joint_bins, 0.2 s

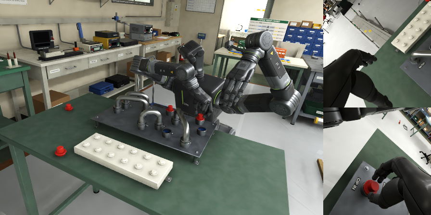R joints 135 2 -83 93 126 -60 -14, 342 185 956, 0 0 -100, -27 96 0, 29, tips 15 22 124, 23 66 125, 5 67 126, -10 42 58, -21 41 52. L joints 156 59 -81 87 95 -108 30, 473 356 1134, 0 0 -100, -100 0 0, 96, tips 15 12 123, 21 -106 124, 4 -106 125, -13 -107 122, -28 -104 102. Torso joints 102. Base. Camera 1194 625 1411, -70 -57 -43, -66 75 8

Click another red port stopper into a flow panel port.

133 146 132 131 131 119 132 154 128 120 128 128 136 128 128 137 128 128 127 131 127 128 130 128 128 128 128 128 128 128 255 128 128 128 128 128 128 128 128 128 128 128 128 128 128 128 128 128 128 128
